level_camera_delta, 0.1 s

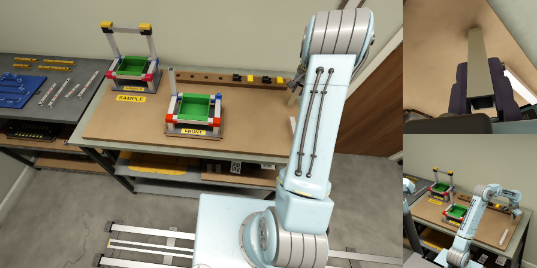R 396 545 575, 0 100 0, 81 0 -59, 19. Base. Camera 658, 0 84 55, 100 0 0

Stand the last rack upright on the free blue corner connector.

R498484499500504500490
